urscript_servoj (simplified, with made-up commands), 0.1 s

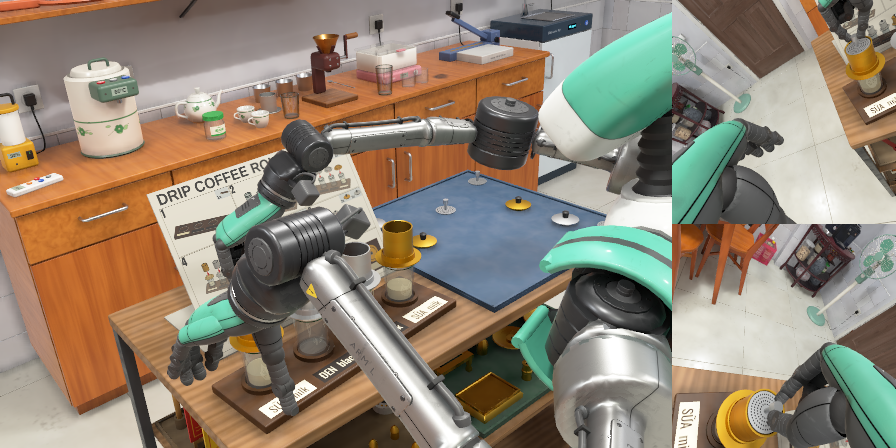R joints 113 -11 -87 54 87 -62 21, 553 238 189, 1 0 -100, 67 74 1, 0, tips 16 36 125, 16 58 126, 6 44 67, -10 41 60, -21 41 54. L joints 114 114 -69 124 98 -85 11, 349 447 243, 0 0 -100, -100 1 0, 96, tips 15 12 123, 21 -106 124, 4 -106 125, -13 -107 122, -28 -104 102. Torso joints 200. Base. Camera -84 818 685, 56 -70 -43, -80 -60 -7
right: servoj([1.9704, -0.1969, -1.5232, 0.9444, 1.5180, -1.0863, 0.3656])
right: rq_move(254)
right: set_thumb([0.016, 0.036, 0.125])
right: set_index([0.016, 0.058, 0.126])
right: set_middle([0.006, 0.044, 0.067])
right: set_ring([-0.010, 0.041, 0.060])
right: set_little([-0.021, 0.041, 0.054])
left: servoj([1.9918, 1.9882, -1.1993, 2.1645, 1.7081, -1.4753, 0.1931])
left: rq_move(0)
left: set_thumb([0.015, 0.012, 0.123])
left: set_index([0.021, -0.106, 0.124])
left: set_middle([0.004, -0.106, 0.125])
left: set_ring([-0.013, -0.107, 0.122])
left: set_little([-0.028, -0.104, 0.102])
set_torso([0.200])
set_base([0.000, 0.000, 0.0000])

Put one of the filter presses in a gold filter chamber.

right: servoj([1.9503, -0.1919, -1.5343, 0.9592, 1.5010, -1.0696, 0.3771])
right: rq_move(255)
right: set_thumb([0.016, 0.042, 0.123])
right: set_index([0.017, 0.051, 0.124])
set_base([0.000, 0.000, 0.0001])
